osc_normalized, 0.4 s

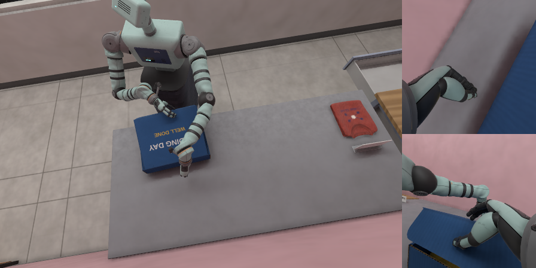R 399 167 969, 2 78 -63, 82 35 46, 56, tips 14 4 105, 18 73 105, 3 73 105. L 690 282 860, -24 -2 -97, -97 -8 24, 0, tips 12 -35 105, 18 -42 105, 4 -41 105. Base. Camera 896 464 1889, -38 -12 -92, -17 98 -6

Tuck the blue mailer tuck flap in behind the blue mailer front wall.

[0.099, 0.042, -0.009, 0.009, -0.012, 0.004, -0.32, 0.000, 0.008, -0.006, 0.000, 0.000, 0.000, 0.000, 0.000, 0.000, 0.000, 0.000, 0.000, 0.000, 0.000, 0.000, 1.00, 0.000, 0.000, 0.000, 0.000, 0.000, 0.000, 0.000, 0.000, 0.000, 0.000, 0.000, 0.000]
